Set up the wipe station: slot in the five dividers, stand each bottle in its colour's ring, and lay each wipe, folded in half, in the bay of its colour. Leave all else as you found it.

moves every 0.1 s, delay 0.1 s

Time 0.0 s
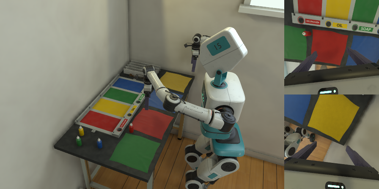C537 R617776711500600500513500599128e682715674 L516776587500600500513500599128e546720519

hold
B505500503
B516500510
B525500517
B526500517
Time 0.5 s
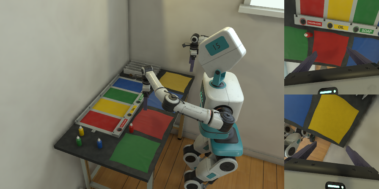C537 R607776711500600500510500599128e673715676 L510776585500600500510500599128e541720518

B515500509
hold
B499500500
B501500501
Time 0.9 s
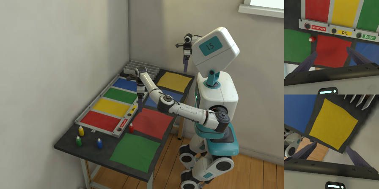C537 R600776711500600500509500600128e667715678 L505776583500600500509500600128e538720516

B503500502
B504500503
B505500503
B506500504
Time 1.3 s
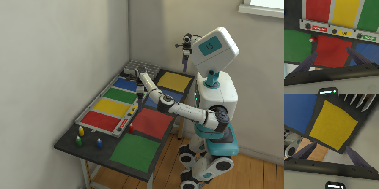C537 R597776710500600500508500600128e664715678 L503776582500600500508500600128e537720516

B506501504
B507501504
B508500505
B508499506
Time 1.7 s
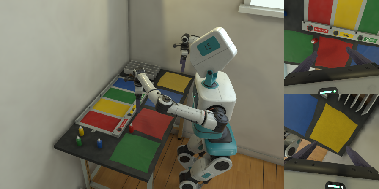C537 R591776710500600500506500600128e660715678 L499776580500600500506500600128e534720515

B509500506
B509500506
B510500506
B510500506
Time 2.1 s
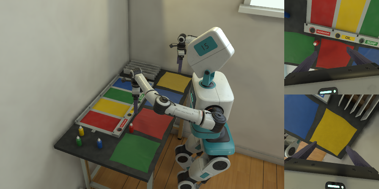C537 R585776710500600500505500600128e653715679 L495776578500600500505500600128e531720513

B510500507
B510500507
B511500507
B511500507
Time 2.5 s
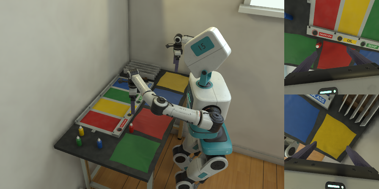C537 R577776709500600500503500600128e646715680 L490776576500600500503500600128e527720512

B510500507
B510500506
B510500506
B510500507
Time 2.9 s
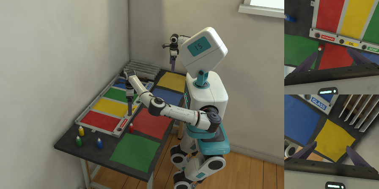C537 R569776708500600500501500600128e639715681 L485776573500600500501500600128e524720510

B509500507
B509500506
B509500505
B508500505
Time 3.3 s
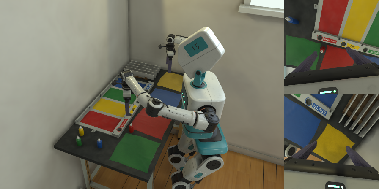C537 R562776708500600500499500600128e632715681 L481776571500600500499500600128e520720508

B507501504
B506501504
B505500504
B505499503
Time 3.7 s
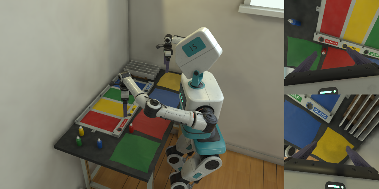C537 R558776707500600500497500600128e628715682 L478776569500600500497500600128e518720507

B504500502
B503500502
hold
B501500501
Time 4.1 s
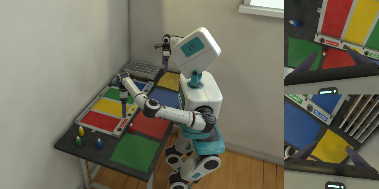C537 R555776706500600500497500600128e626715682 L476776568500600500497500600128e517720506

hold
hold
hold
hold
hold
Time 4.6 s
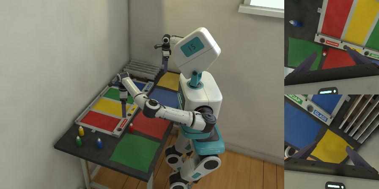C537 R555776706500600500497500600128e626715682 L476776568500600500497500600128e517720506

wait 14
R496501502500501501495 L501500494500500501500
R490502504501503503480 L502501486500501502490
R481504507501506506500 L503502473500502503500
R473506511501509509464 L505503462500502504482
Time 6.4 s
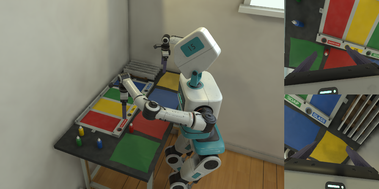C537 R551777708495600501502499600108e624716683 L477777562497600500498500600128e517720498

R470506512502510510500 L505503457500502505500
R470506512502510510485 L506503458500503505475
R469506513502510510500 L506503458500503505500
R469506513502509510485 L506503458500503504492
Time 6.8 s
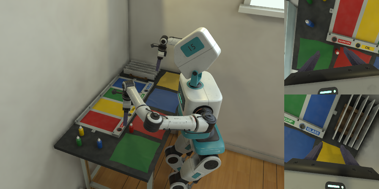C537 R537780714481598505517498598077e621719685 L479778543488599501502499600103e520721475

R470506512502509510500 L505503458500503504500
R470506513502510510484 L506503458500503505493
R470506513502510510500 L506503458500502505500
R470507513503509510491 L506503458500502504492
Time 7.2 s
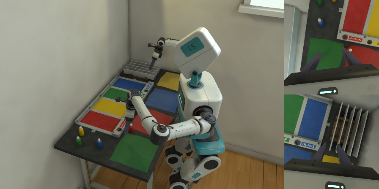C537 R522783721467593513534499594038e616721688 L482779522479598503507499600080e528723456

R470509513503507510500 L505502457500503505500
R470511513503505510494 L505502458500503505493
R469512513503502509500 L506503458499502505500
R469515513503500508496 L506503459499502505494
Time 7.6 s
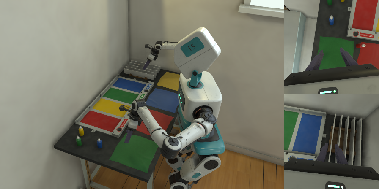C537 R510787726456588518539500592031e611724690 L484780505472596504511499599073e541727439

R472515512503500508500 L505502463500502504500e534505473
R476512510503500507500 L504502468500502503500e530504479
R483508507503500505500 L503501477500502503500e522502487
R490506504 L502501486e514501492
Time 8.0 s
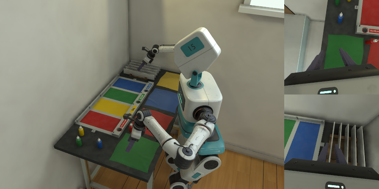C537 R499793731448582522539500592027e605727692 L486781491466594505514500599067e554729429

R496502502501500501500 Le504500498
R499501501 L500500498499500500497
L500500500499500500497
hold
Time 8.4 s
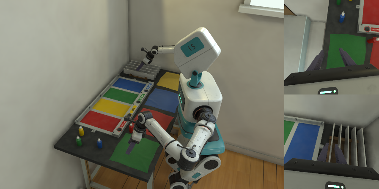C537 R498793731447582522539500592027e604727692 L486781490466594505515500599064e555729429

hold
hold
R500502500
R500506500
R500512500
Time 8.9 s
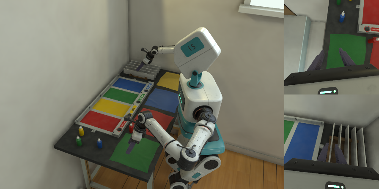C537 R499795731447582522539500592027e604727693 L486781490466594504514501599064e555729429

R500516500
R500518501500501500500
R500518501
R500517500
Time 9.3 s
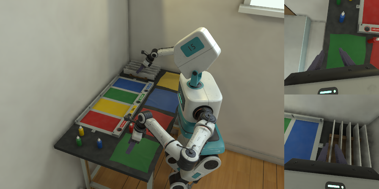C537 R499803731447582523540500592027e603727693 L486781490466594504514500599064e555729429

R499514500
R500510500
R500505500
hold
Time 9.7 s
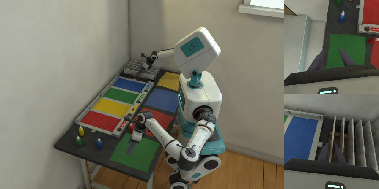C537 R498807731447582523540500592027e601728693 L486781490466594504514500599064e555729429

R500501500
R500501500500500500473
hold
hold
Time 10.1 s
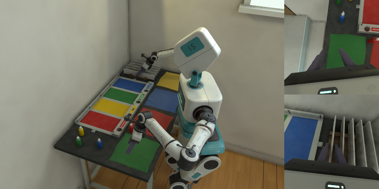C537 R498807731447582523540500592027e601728693 L486781490466594504514500599064e555729429

hold
hold
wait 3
R500496500
R500492500
